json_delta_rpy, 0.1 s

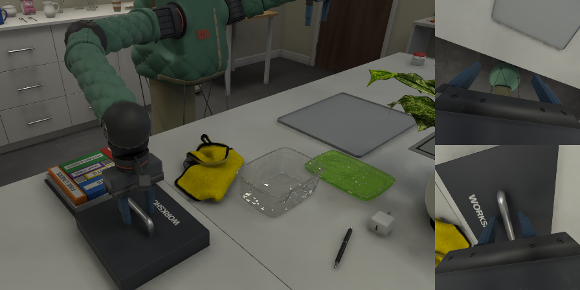R 810 -901 69, 0 0 -100, -13 -99 0, 44. L 634 97 306, 0 0 -100, 0 -100 0, 110. Base. Camera 1334 -1222 573, -59 64 -50, 73 68 0

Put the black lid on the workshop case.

{"right": {"position": {"x": 0.0, "y": 0.3, "z": -0.4}, "grip": 0.04}}
